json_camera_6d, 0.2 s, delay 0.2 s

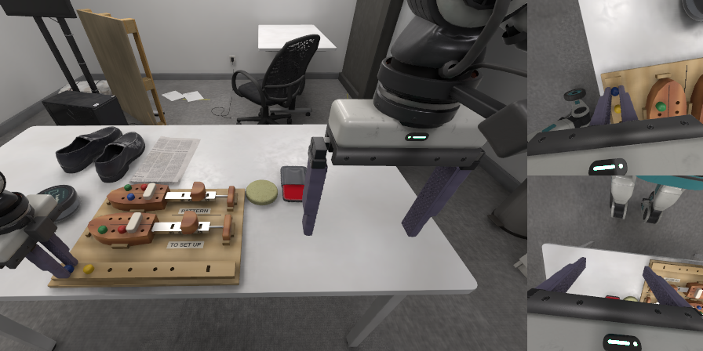R 130 65 316, 0 75 66, -100 -1 1, 128. L -435 202 514, 0 75 66, 0 -66 75, 17. Base. Camera 534, 0 -75 -66
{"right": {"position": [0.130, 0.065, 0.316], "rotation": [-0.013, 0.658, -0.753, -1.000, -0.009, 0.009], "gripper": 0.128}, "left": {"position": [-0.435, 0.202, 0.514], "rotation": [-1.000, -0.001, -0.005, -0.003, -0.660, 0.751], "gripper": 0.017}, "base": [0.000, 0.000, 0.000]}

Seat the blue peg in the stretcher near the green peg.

{"right": {"position": [0.130, 0.065, 0.316], "rotation": [-0.013, 0.658, -0.753, -1.000, -0.009, 0.009], "gripper": 0.128}, "left": {"position": [-0.434, 0.188, 0.504], "rotation": [-1.000, -0.001, -0.005, -0.003, -0.660, 0.751], "gripper": 0.000}, "base": [0.000, 0.000, 0.000]}
